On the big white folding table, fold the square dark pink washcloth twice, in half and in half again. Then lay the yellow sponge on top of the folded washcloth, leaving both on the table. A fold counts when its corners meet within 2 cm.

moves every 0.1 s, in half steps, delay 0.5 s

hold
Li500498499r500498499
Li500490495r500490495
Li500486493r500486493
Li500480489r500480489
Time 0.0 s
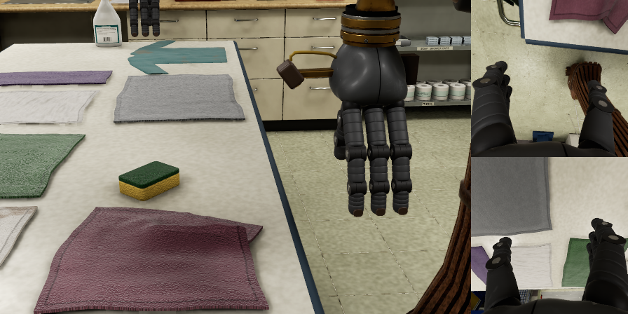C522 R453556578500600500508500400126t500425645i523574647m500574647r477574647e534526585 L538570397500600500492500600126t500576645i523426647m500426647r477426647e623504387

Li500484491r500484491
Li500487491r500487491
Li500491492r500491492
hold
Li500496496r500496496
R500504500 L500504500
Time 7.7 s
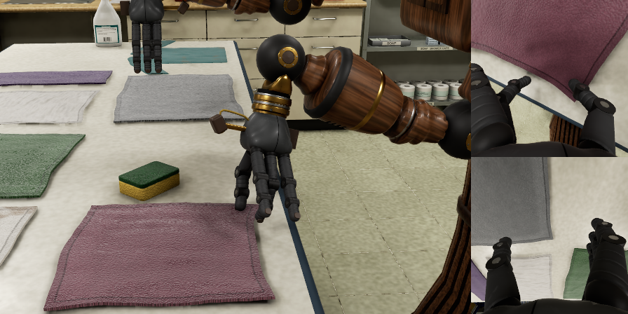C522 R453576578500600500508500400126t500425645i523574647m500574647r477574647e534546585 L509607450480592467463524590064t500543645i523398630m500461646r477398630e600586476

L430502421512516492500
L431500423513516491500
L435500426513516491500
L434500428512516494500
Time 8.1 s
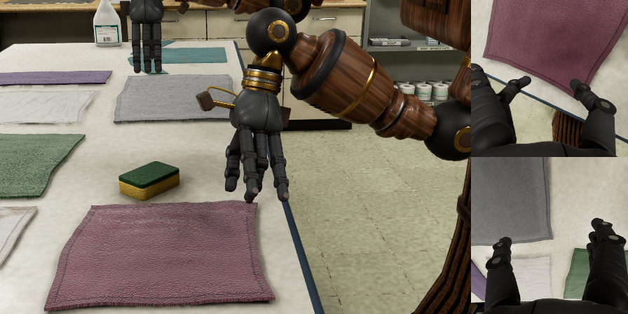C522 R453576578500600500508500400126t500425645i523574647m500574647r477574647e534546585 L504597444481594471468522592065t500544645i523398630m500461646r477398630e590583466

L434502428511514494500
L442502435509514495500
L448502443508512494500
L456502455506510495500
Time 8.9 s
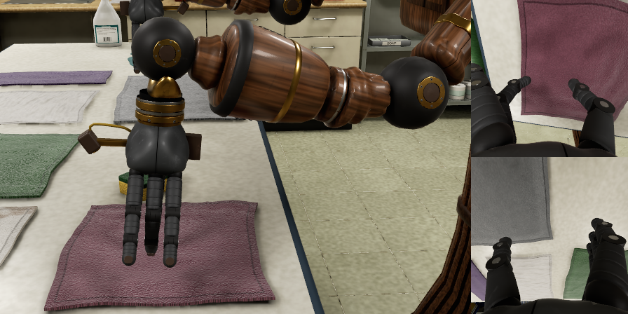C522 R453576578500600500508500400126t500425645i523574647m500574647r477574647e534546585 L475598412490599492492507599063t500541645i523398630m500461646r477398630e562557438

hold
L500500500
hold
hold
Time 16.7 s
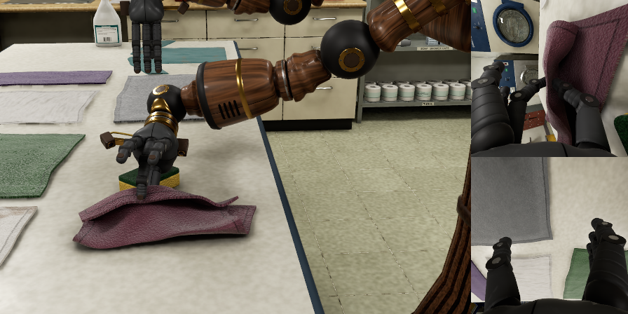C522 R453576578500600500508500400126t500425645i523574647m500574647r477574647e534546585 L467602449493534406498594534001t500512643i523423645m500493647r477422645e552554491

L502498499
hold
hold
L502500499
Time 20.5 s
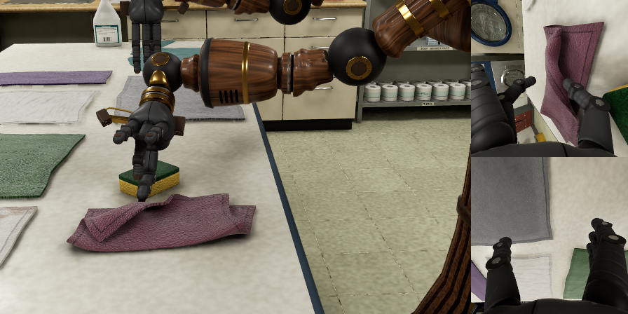C522 R453576578500600500508500400126t500425645i523574647m500574647r477574647e534546585 L466598455491554417497584555045t500532645i523400632m500470646r477398629e555558493

hold
hold
hold
hold
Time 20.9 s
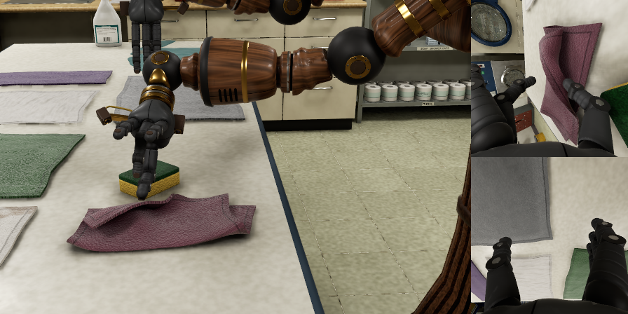C522 R453576578500600500508500400126t500425645i523574647m500574647r477574647e534546585 L466598456492554417497584555045t500532645i523398629m500470646r477398629e555557493

hold
hold
hold
hold
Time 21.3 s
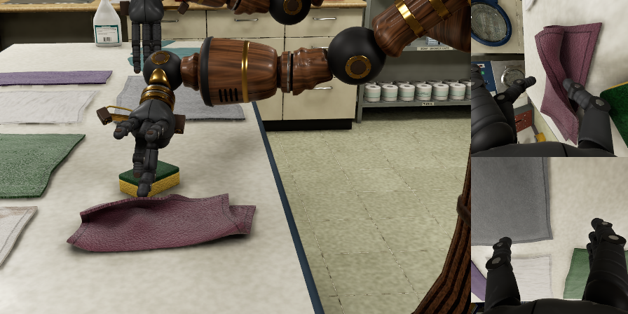C522 R453576578500600500508500400126t500425645i523574647m500574647r477574647e534546585 L466598456491554416497584555045t500532645i523398629m500470646r477398629e555557493

hold
L501498502507500501500
L502498504514500502500
L505498504523500501500
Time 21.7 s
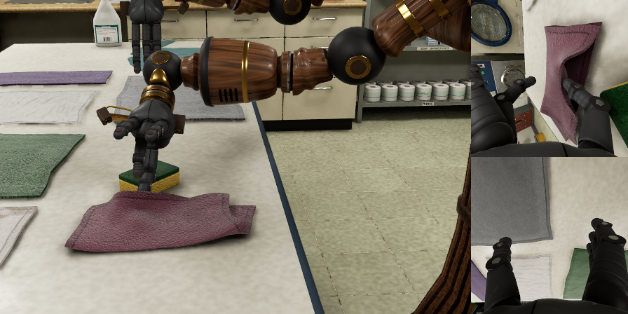C522 R453576578500600500508500400126t500425645i523574647m500574647r477574647e534546585 L466598456491554416497584555045t500532645i523398629m500470646r477398629e555557493

L505498504530500502500
L505496506535500502500
L507492505538500503500
L513484503538500503500
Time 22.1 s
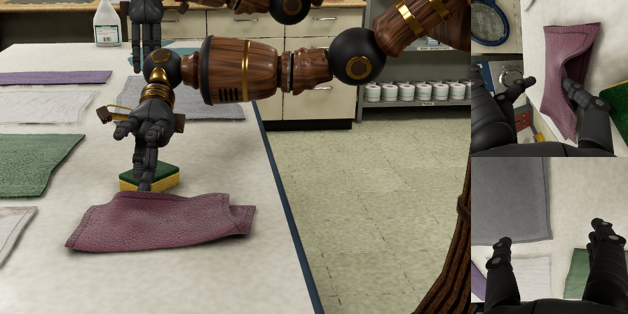C522 R453576578500600500508500400126t500425645i523574647m500574647r477574647e534546585 L466598456491557419497582558045t500532645i523398629m500470646r477398629e556558493

L522476500537500501500
L536468495537498501500
L546464494536500504500
L565474496531502504500
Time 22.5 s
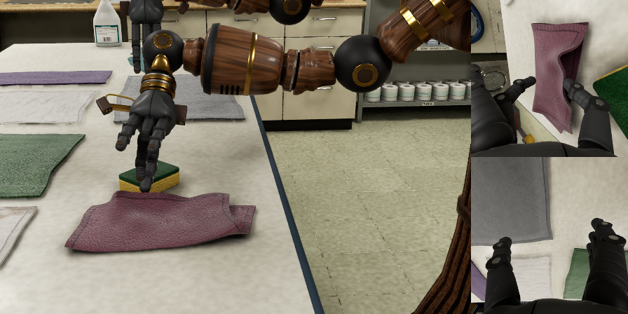C522 R453576578500600500508500400126t500425645i523574647m500574647r477574647e534546585 L467598458490577437495563577044t500532645i523398629m500470646r477398629e558561490

L578486498527502504500
L567496499520500503500
L546498499513500503500
L522500500
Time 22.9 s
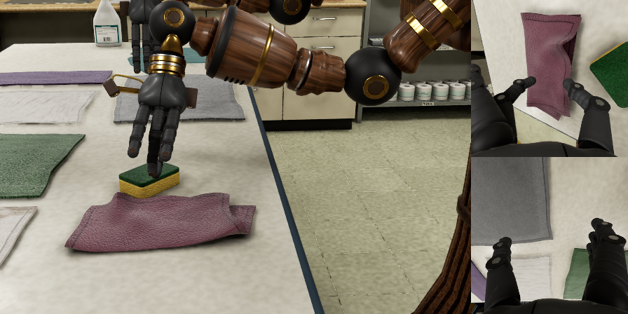C522 R453576578500600500508500400126t500425645i523574647m500574647r477574647e534546585 L472593458488590457494542590044t500532645i523398629m500470646r477398629e561565486

hold
hold
hold
L508508507502494499500t500496500m500504500
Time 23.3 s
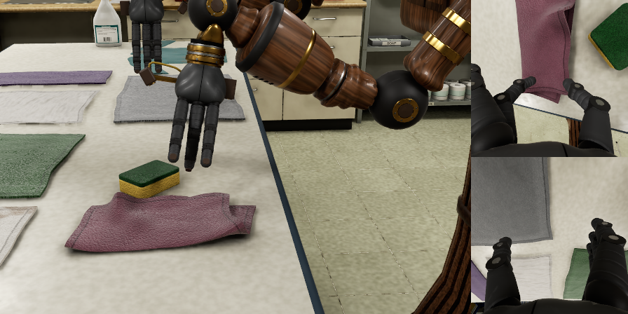C522 R453576578500600500508500400126t500425645i523574647m500574647r477574647e534546585 L487590458484595474494525597044t500532645i523398629m500470646r477398629e571573480

L515520515504490500500t500495500m500505500
L522534525508486498500t500495500
L525542532510484497500t500499500m500501500
L527546531508484498500t500493498i500502502m500510497r500502502
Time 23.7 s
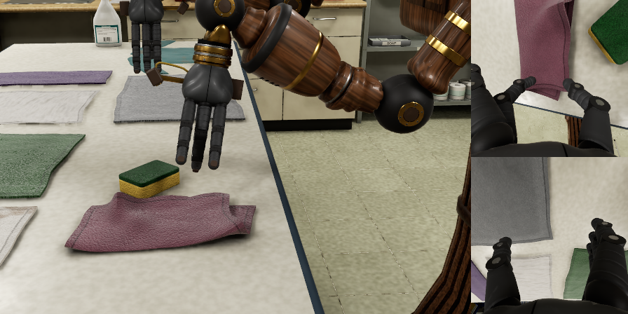C522 R453576578500600500508500400126t500425645i523574647m500574647r477574647e534546585 L488590458484596476494524597044t500532645i523398629m500470646r477398629e573575479

L525544527508484498500t500498500i500499500m500502500r500500499
L516540519506490499500t500494499i500502502m500509498r500502502
L506536508503496501500t500501501i500499499m500498502r500500499
L504532503m500498501r500497497
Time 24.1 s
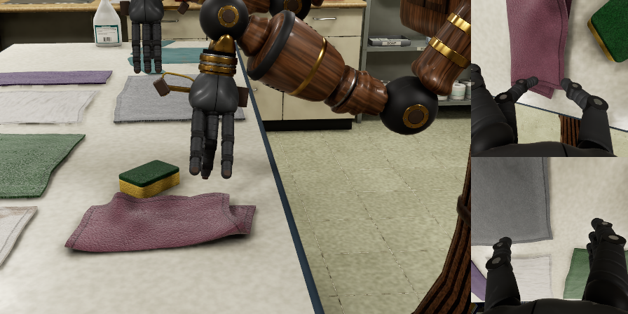C522 R453576578500600500508500400126t500425645i523574647m500574647r477574647e534546585 L492596462487597479486520597036t500528645i523398629m500474646r477398629e576576481

L500524500r500497497
L500512500i500497497r500496496
hold
Lm500499500
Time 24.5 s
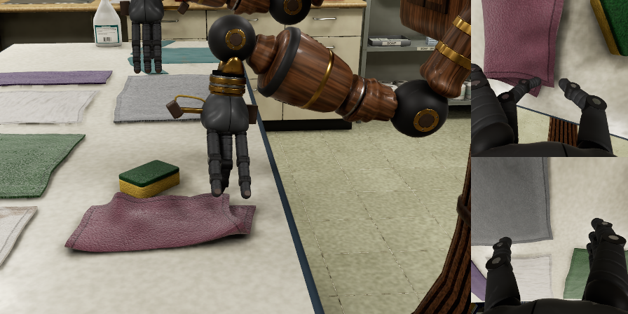C522 R453576578500600500508500400126t500425645i523574647m500574647r477574647e534546585 L496605467489598482477515596027t500524644i523399630m500480645r477400632e581579484

hold
Lt500496500i500498498m500503500r500497497
L501502497t500495500m500504500
L502502495m500504500
L503500492507500501500t500495500m500505500r500497497
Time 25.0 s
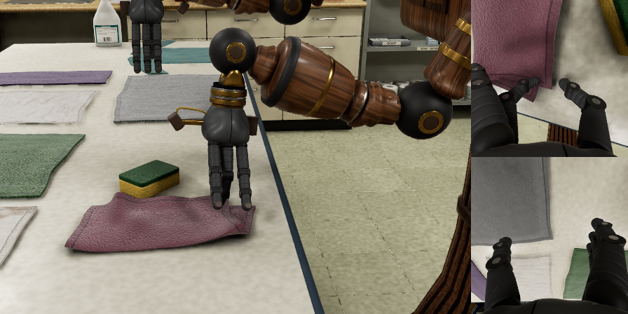C522 R453576578500600500508500400126t500425645i523574647m500574647r477574647e534546585 L496609467489598482477515596030t500525645i523400631m500477646r477400632e583579484

L503498492515500503500t500496500m500504500
L502496490518500504500t500496500m500504500
L503496492517500502500t500496500m500504500
L503496492513500503500t500496500m500504500
L503498494t500495500m500504500
L502498495m500504500
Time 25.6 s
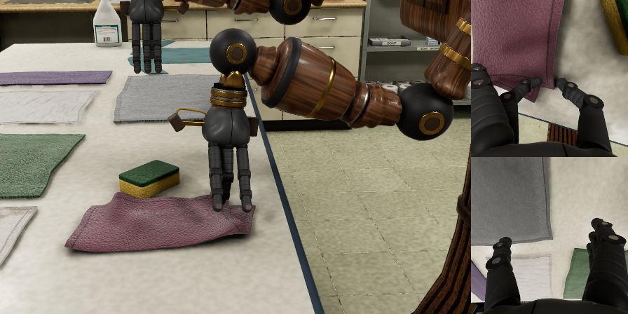C522 R453576578500600500508500400126t500425645i523574647m500574647r477574647e534546585 L496609466489598484477513597022t500520645i523400632m500481646r477401632e584580482

L500498496497500499500t500495500m500504500
L500500496495500498500t500495500m500504500
L502500499493500499500t500495500m500504500
Lt500495500m500505500
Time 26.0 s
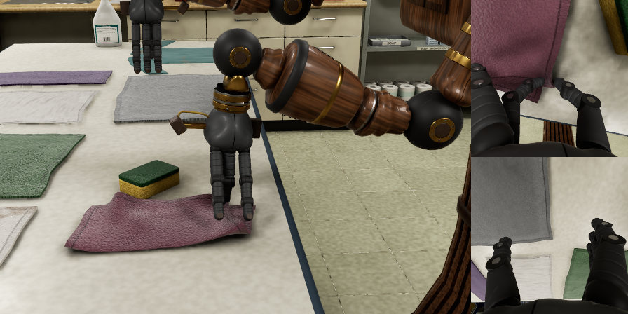C522 R453576578500600500508500400126t500425645i523574647m500574647r477574647e534546585 L497609465487599496477501597014t500516645i523400632m500485646r477401633e585581474

L500498500497500499500t500494500m500506500
Lt500494499m500507499
Lt500493499m500508499
Lt500492496m500513494
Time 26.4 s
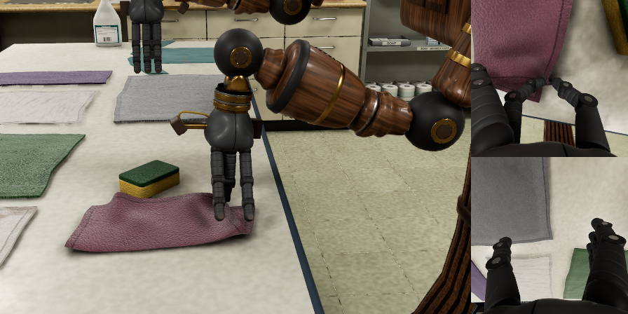C522 R453576578500600500508500400126t500425645i523574647m500574647r477574647e534546585 L497609464487599494477502597006t500512645i523400632m500488647r477401633e585581474

Lt500480489i500500499m500530483r500499499
L500502500t500469481i500503502m500544468r500502502
Lt500467478i500506504m500547463r500505504
Li500505504m500546464r500506504
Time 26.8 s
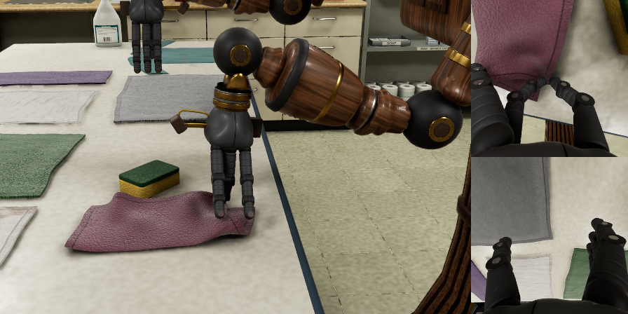C522 R453576578500600500508500400126t500425645i523574647m500574647r477574647e534546585 L497608464487599492477505597003t500510646i523400632m500489648r477401633e584581475

Li500503502r500506504
Li500501501r500506504
Li500502501r500507504
Li500503502r500507504
